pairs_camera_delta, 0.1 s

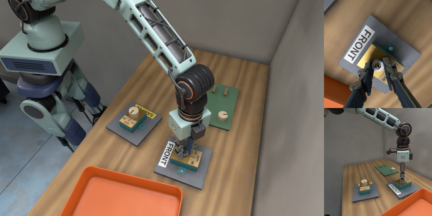R 72 133 709, 0 67 74, 86 -37 34, 23. Base. Camera 689, 1 -67 -75

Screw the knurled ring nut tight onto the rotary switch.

position x=+0 y=-1 z=+1 rotation rx=+0.1 ry=+19.5 rz=+21.1 grip=-11 | base forward=+0 left=+0 turn_left=+0.0
